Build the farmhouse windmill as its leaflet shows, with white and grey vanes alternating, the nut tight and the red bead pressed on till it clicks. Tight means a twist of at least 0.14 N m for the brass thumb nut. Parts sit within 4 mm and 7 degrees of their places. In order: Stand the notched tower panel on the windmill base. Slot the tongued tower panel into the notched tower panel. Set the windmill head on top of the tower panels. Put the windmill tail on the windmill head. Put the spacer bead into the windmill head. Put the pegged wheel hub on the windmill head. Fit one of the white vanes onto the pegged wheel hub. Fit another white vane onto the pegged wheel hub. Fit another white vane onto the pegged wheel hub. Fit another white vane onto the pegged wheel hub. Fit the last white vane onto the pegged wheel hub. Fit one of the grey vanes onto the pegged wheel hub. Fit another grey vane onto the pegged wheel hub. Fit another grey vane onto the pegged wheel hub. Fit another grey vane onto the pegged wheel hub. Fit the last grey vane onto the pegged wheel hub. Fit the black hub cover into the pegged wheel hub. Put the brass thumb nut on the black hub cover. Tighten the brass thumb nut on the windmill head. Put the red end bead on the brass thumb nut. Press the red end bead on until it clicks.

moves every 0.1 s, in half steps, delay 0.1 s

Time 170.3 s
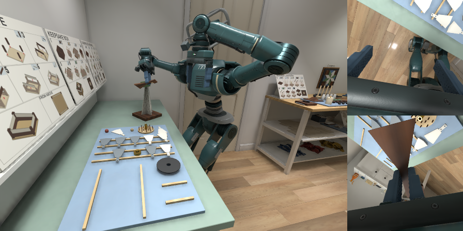C521 R461543484516576438541552575013e447514592 L522531418500600500452500588110e589504396

B497488500
B497490500
B498493500
hold
hold
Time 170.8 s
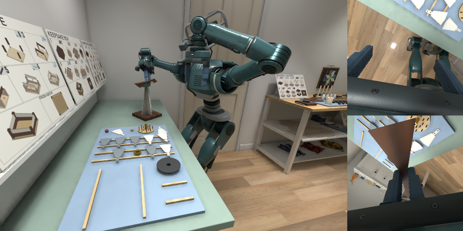C521 R460543490516576438541552575013e446514598 L521531425500600500452500588110e587504402

hold
hold
hold
hold
hold
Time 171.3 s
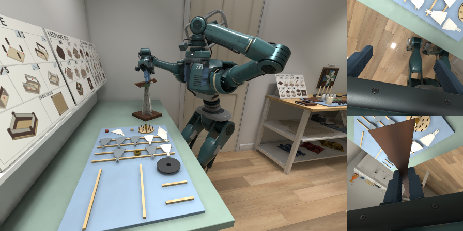C521 R460543490516576438541552575013e446514598 L521531425500600500452500588110e587504402

R504486512494488500500
R507470528488472500500
R487458542478458505500
R459454549468450509500
R431468550462446515500
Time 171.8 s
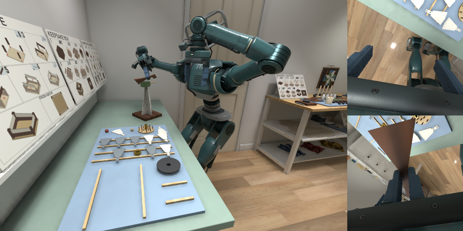C521 R458537497529569434523562575013e447518604 L521531425500600500452500588110e587504402

R417484550460446519500e504542518
R431494556458448517500e504536514
R458496563458448511500
R482492573456448505500e504548506
R496490576456452501500e504558504
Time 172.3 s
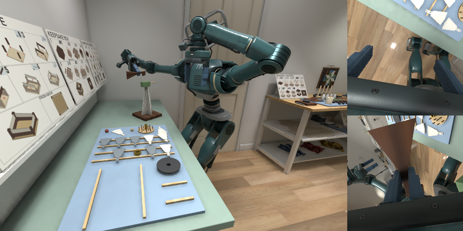C521 R442533512556548432483587547013e449529610 L521531425500600500452500588110e587504402

R502508558468466501500e506554504
R503530532484482500500e506544502
R504536512494492500500e506528504
R502530502e504518502
R502516500e502512500
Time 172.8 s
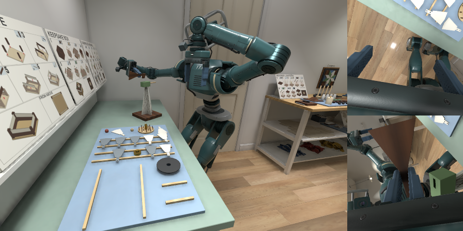C521 R442537523570534437476594524013e450541611 L521531425500600500452500588110e587504402

hold
hold
hold
R500504500
R500508498502500500500
R500510498502500498500
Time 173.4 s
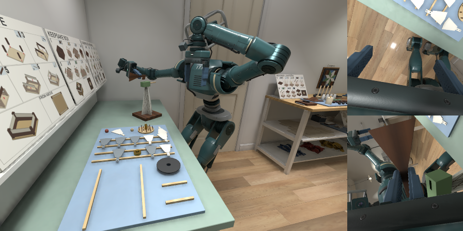C521 R442539523570534437476594524013e450543611 L521531425500600500452500588110e587504402

R500512500502498498500e500514494
R500512500502498498500e500518492
R500510498e500514494
R500508500e500510496
R500506500e502512498
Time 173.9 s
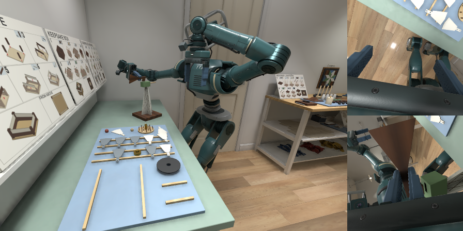C521 R442542522571534438477594525013e450546610 L521531425500600500452500588110e587504402

R500506500e502514496
R502504498e500514494
R504502498e500512494
R504500498e500508496
R504502498e500510494
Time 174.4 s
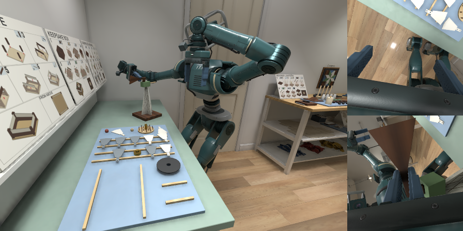C521 R442543522571534438477594525013e451549609 L521531425500600500452500588110e587504402

R500500498496500494500e502520492
R498500500488500486500e508534494
R496500504479502479500e512544494
R494500506477502477500e516550492
R494500504479500477500e516550486
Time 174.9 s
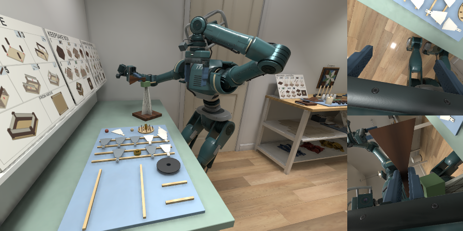C521 R442543523573520435488598516013e452556608 L521531425500600500452500588110e587504402

R494500504479500479500e516548484
R496502504484500482500e516542486
R498506504492500490500
R498508502e506516492
R500510500e506516490
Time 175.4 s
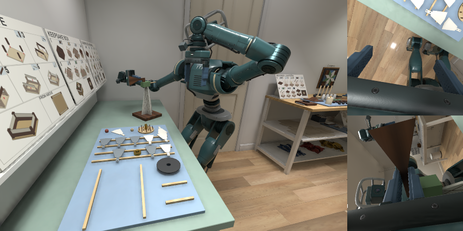C521 R441544524575500433503600503013e456567604 L521531425500600500452500588110e587504402

R500512500e506518490
R500510500e506516490
R500510500e506514492
R500510500e506514492
R500508500e506512494
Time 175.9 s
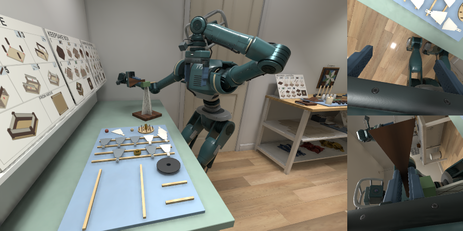C521 R441547524574500433503600503013e457571602 L521531425500600500452500588110e587504402

hold
hold
R500502500
hold
R500502500500500500513
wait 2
